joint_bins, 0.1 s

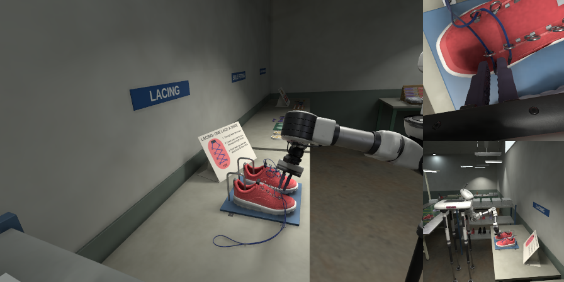R joints -18 108 111 119 98 89 -6, 644 -162 98, 29 39 -87, 96 -13 26, 11. Torso joints 676. Base. Camera 564 745 639, 40 -86 -32, -92 -39 -9

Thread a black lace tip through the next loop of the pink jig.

141 127 136 121 126 140 127 26 128 128 128 128
